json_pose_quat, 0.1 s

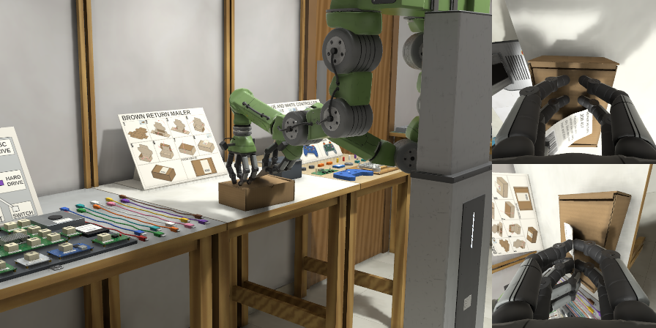R 496 9 126, 72 -4 -69, -69 3 -72, 0, tips 18 -6 146, 18 4 146, -18 5 146, -18 -5 146. L 555 88 85, 2 0 -100, 99 -12 2, 12, tips 19 14 146, 18 -14 146, -18 -14 146, -18 14 147. Base. Camera -771 1524 500, 66 -73 -18, -74 -67 0
{"right": {"position": [0.496, 0.009, 0.126], "rotation": [0.271, -0.634, 0.666, -0.285], "gripper": 0.000, "thumb": [0.018, -0.006, 0.146], "index": [0.018, 0.004, 0.146], "middle": [-0.018, 0.005, 0.146], "ring": [-0.018, -0.005, 0.146]}, "left": {"position": [0.555, 0.088, 0.085], "rotation": [0.007, 0.747, 0.664, 0.004], "gripper": 0.012, "thumb": [0.019, 0.014, 0.146], "index": [0.018, -0.014, 0.146], "middle": [-0.018, -0.014, 0.146], "ring": [-0.018, 0.014, 0.147]}, "base": [0.000, 0.000, 0.000]}

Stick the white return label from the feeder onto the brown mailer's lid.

{"right": {"position": [0.500, 0.008, 0.132], "rotation": [0.278, -0.631, 0.662, -0.293], "thumb": [0.018, 0.008, 0.138], "index": [0.018, -0.017, 0.133], "middle": [-0.018, -0.016, 0.133], "ring": [-0.018, 0.018, 0.133]}, "left": {"position": [0.553, 0.089, 0.078], "rotation": [0.001, 0.748, 0.664, 0.000], "gripper": 0.017, "thumb": [0.019, 0.018, 0.148], "middle": [-0.018, -0.015, 0.146], "ring": [-0.018, 0.016, 0.148]}}
